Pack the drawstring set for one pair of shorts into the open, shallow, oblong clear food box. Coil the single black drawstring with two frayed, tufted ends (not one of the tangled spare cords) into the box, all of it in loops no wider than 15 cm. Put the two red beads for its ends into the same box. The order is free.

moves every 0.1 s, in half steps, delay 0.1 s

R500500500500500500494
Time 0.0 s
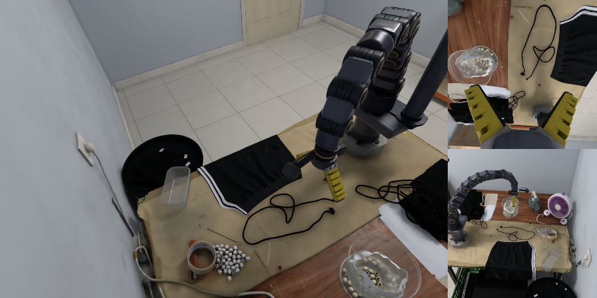C547 R543621342501600501457500590088e572554376

R495512494
R489530488499500502487
R484552478497500501500
R476572469495500503486
R473584466
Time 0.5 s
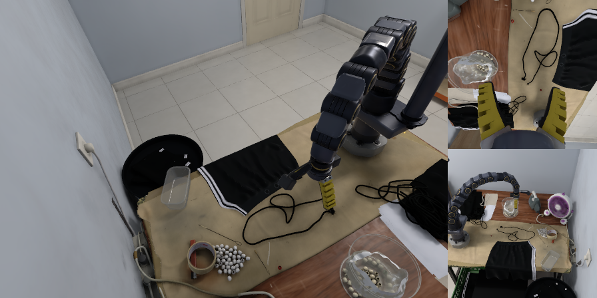C547 R540631338500600499457501590062e569561372

R470592463497500503485
R470592463494500505500
R472594464494500505485
R470594463494500505500
R470592463496500505487
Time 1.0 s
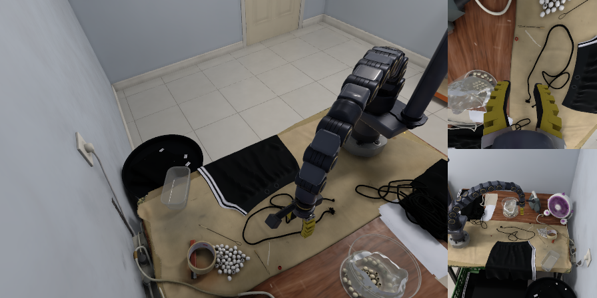C547 R531656328496600495456503590036e561582362

R471592466497500503500
R473590466495500503500
R475584471495500503500
R477576474
R481564479
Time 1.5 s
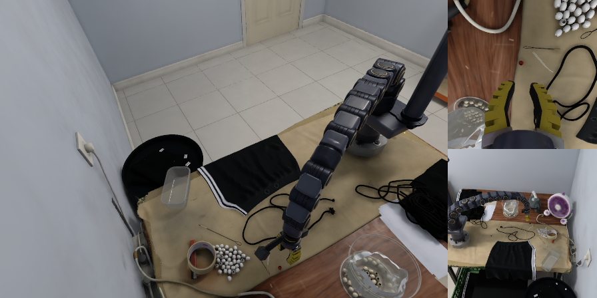C547 R524679319494600493456504590026e555607356

R488552486499500502500
R494532492
hold
hold
R498502499
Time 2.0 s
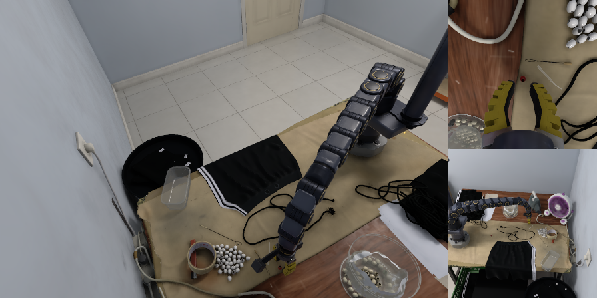C547 R523686317493600493456504590026e554616355

R496510499
R494520498
R496524499
R498520499
hold
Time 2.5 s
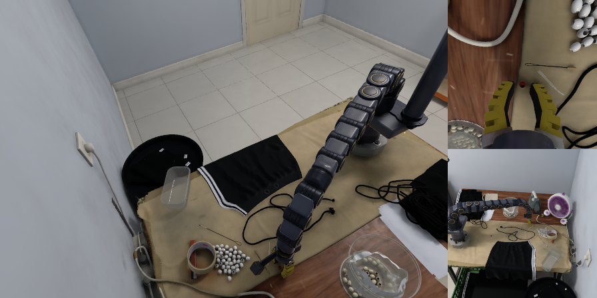C547 R522691317493599492456504590026e554622355

R499504502
R500502500500500500474
hold
hold
R499502502500500500500
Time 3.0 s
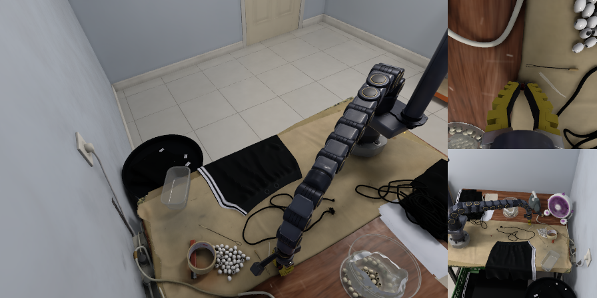C547 R522691317493599492456504590003e554622355

hold
hold
R496484505
R491462510499500502500
R480446517498502506500
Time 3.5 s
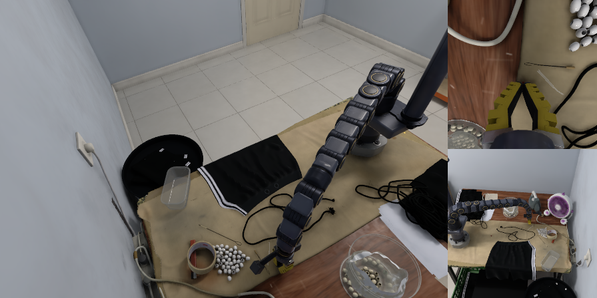C547 R521687318493599492456504590000e553617355

R470442530498504508500
R464456535498504508500
R479484521
R494496505
hold
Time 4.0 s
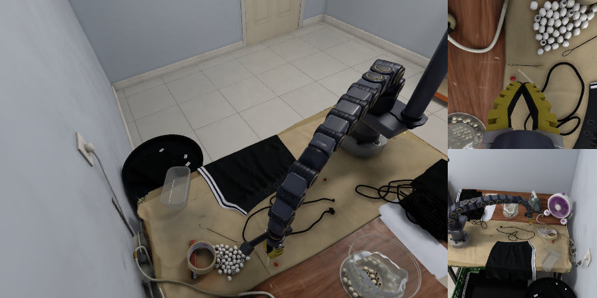C547 R515678323488599491458503591000e551607359

R500500500
hold
R500500500500498500510
R503504497502492501508
R506508495503482499520
R511512493505472497500
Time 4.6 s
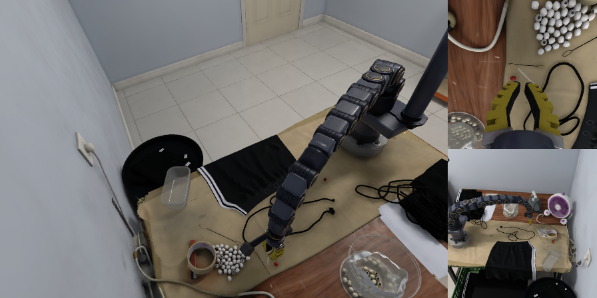C547 R516679323488599491454502589008e551608359

R511516491505466497512
R514522488505464497500
R516528490508464496500
R513526492505472497500
R508520494503480499500
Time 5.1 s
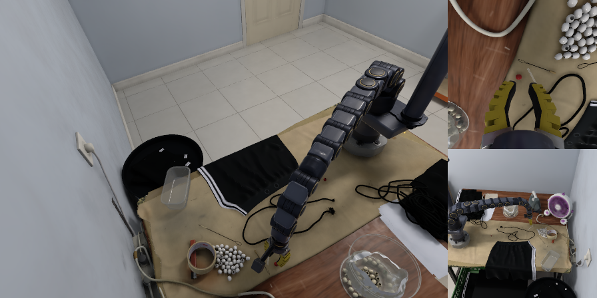C547 R519684320494600494429500570023e551616358

R505512497503490499500
hold
hold
hold
R499512497500500500496
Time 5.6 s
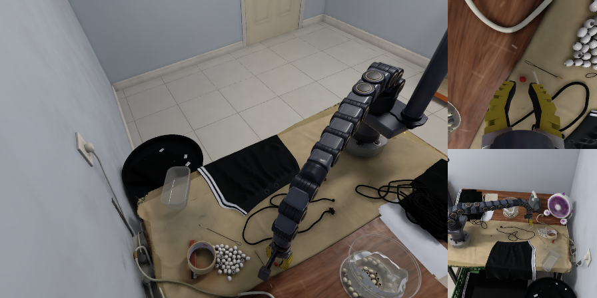C547 R520686320495600495425500566023e551619357

R499524496
R499528497
R500524500
hold
R500502500
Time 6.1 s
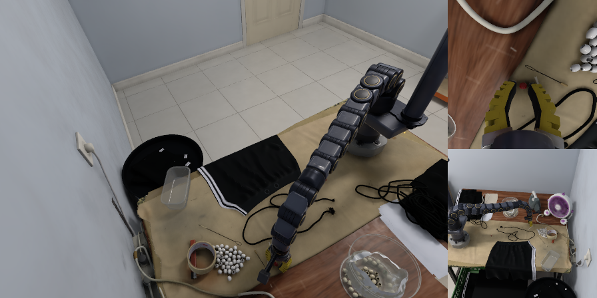C547 R520692319495600495425500566021e551626357

R500502500
R500502500500500500490
R500502500500500500490
R500502500500500500485
hold
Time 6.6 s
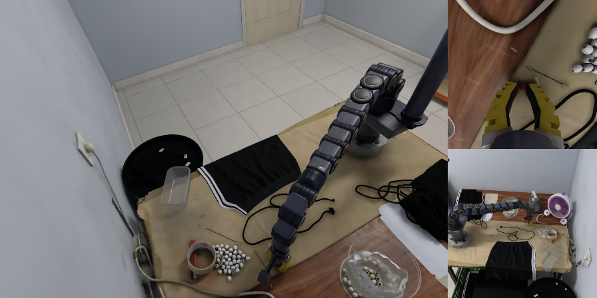C547 R520692319495600495425500566013e552626357

hold
hold
hold
hold
R497484503
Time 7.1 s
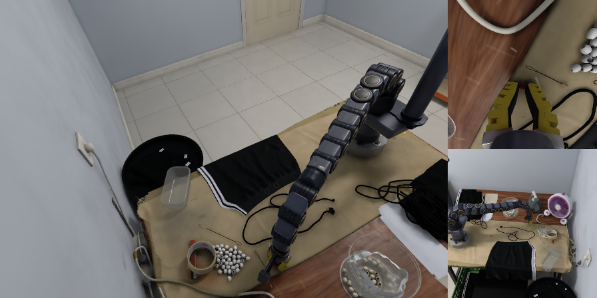C547 R520691319495600494425500566007e551626357

R491462510499502502500
R478442518496506505500
R465440531493508508500
R445452550492514512500
R428466563490518518500
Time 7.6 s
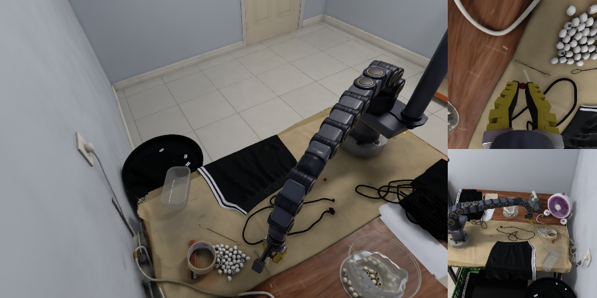C547 R516681323491599492427499568006e549611360

R420474569490518520500
R420480574490520518500
R420480574488520519500
R421482572488520519500
R420482574488520519500
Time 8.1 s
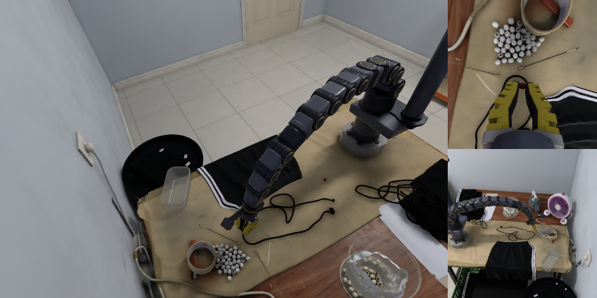C547 R495674342473595485441495580006e542600373

R419480571488520519500
R420482574490518518500
R422488574490518518500
R418490575488518517500
R421494572491516516500
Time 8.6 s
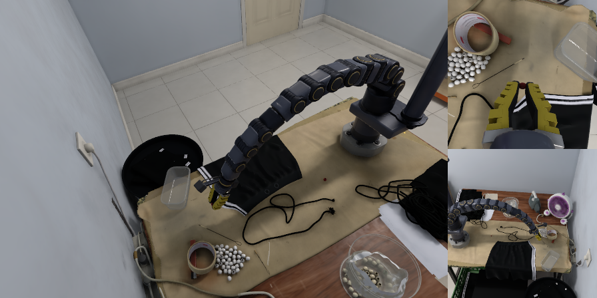C547 R472670364453586482458496591006e532600390

R420498574491516516500
R420502574491516516500
R423508570491514514500
R427506565492512512500
R446510552495508509500
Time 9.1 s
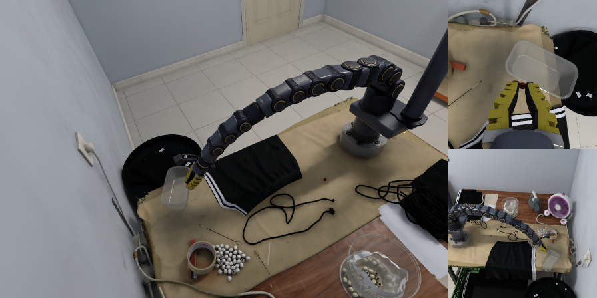C547 R451670383439578483472499596006e523612403

R464506535496504507500
R483506516
hold
hold
hold
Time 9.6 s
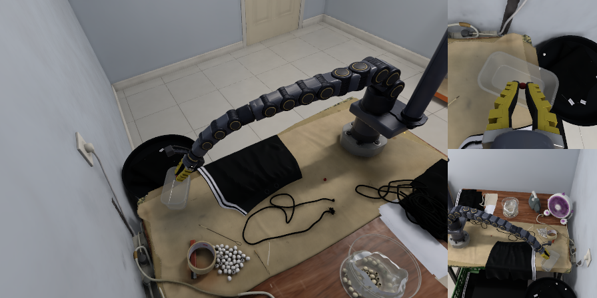C547 R444671389436575483475500597006e521617407

R495508503495506503500
R492518506489510507500
R491528508486514510500
R489534509484516512500
R487536507484514512500
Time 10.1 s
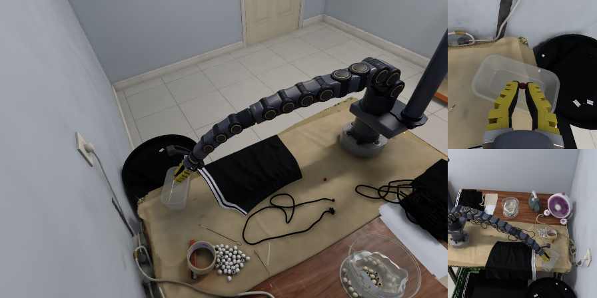C547 R442677391429569483484508598006e522623407

R486532504489510509500
R485528500494506505500
R490530499497502501500e502564507
R494516500
hold
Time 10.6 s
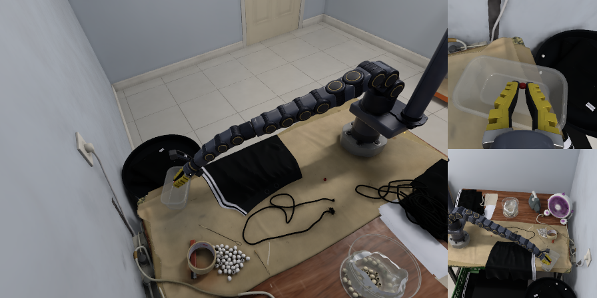C547 R439684391426565483489513599006e522637408

hold
hold
R500500500500500500514
hold
hold
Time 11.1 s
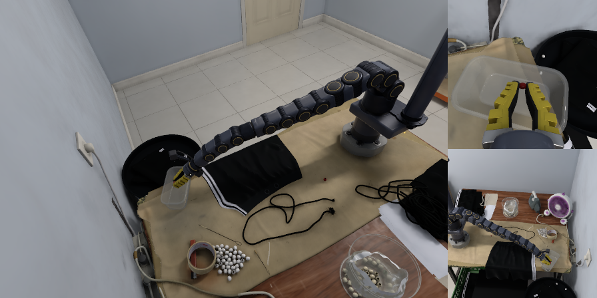C547 R439684391426565483488513599022e522637408

hold
R500498500
R506484502e500460492
R513468504e501424490
R527454502501498498500e504402493
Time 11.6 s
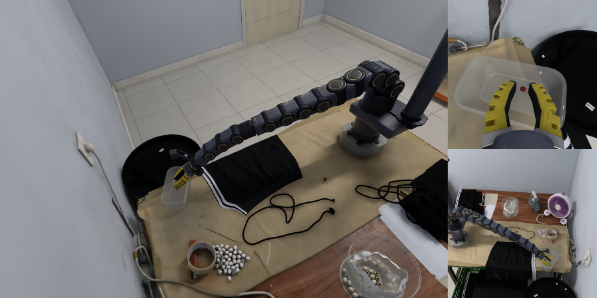C547 R440680392425564483488513598022e522629407

R541454502504496493500e509398499
R559456500509492486500
R579460502513488479500
R595468498513486477503
R604482495514486475500
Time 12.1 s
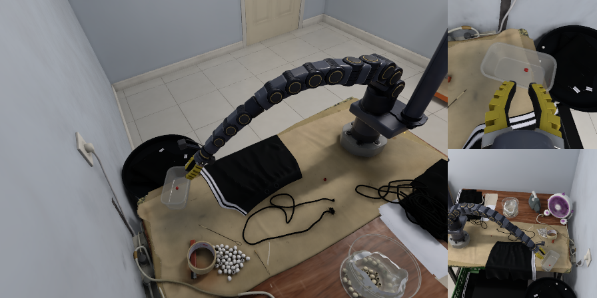C547 R459670392436575482482508598025e528601408

R607494498513486477500
R607504498513488479500
R607510500513488479500
R608512504513488479497
R608512504511488478500
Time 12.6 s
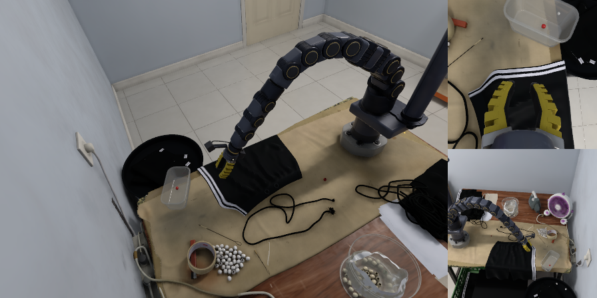C547 R488670391454587485471501596026e537586408

R606514502510488480500
R605512499510488480500
R607512500512488481500
R609514501513488479500
R605512499510490480500
